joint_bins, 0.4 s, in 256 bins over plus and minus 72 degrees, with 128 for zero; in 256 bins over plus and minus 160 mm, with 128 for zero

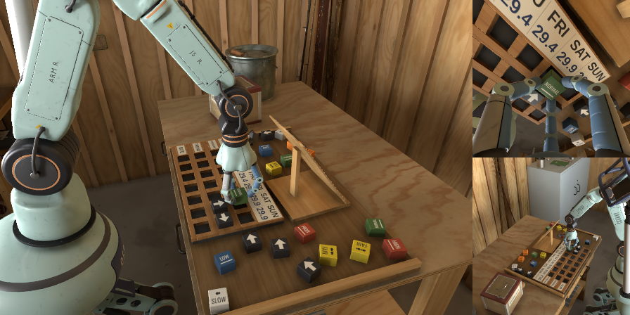R joints 3 11 125 1 34 72, 360 -17 75, 0 0 -100, 25 -97 0, 39, tips 0 -27 147, 24 14 147, -25 14 147. Torso joints 211. Base. Camera 200 -645 586, 21 82 -53, 96 -27 -4

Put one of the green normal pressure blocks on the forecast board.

128 131 129 128 124 128 44 128 128 128 128 128 128 128 128 128 128 128 128 128
